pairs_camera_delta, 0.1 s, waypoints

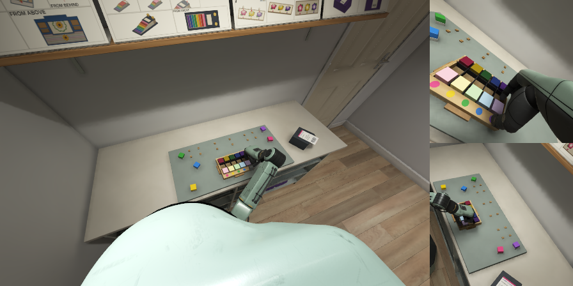R 205 114 875, 1 60 80, -31 -76 57, 25, tips 19 25 148, 20 86 149, 8 52 83, -13 49 74. Base. Camera 826, 0 -61 -79

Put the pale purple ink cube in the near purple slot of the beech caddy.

position x=-12 y=-12 z=-12 rotation rx=-0.4 ry=-0.1 rz=-0.8 grip=+1 thumb thumb_x=+0 thumb_y=+1 thumb_z=+0 index index_x=+0 index_y=-1 index_z=+1 middle middle_x=+0 middle_y=+0 middle_z=+3 ring ring_x=+0 ring_y=-1 ring_z=+5 | base forward=+0 left=+0 turn_left=+0.0
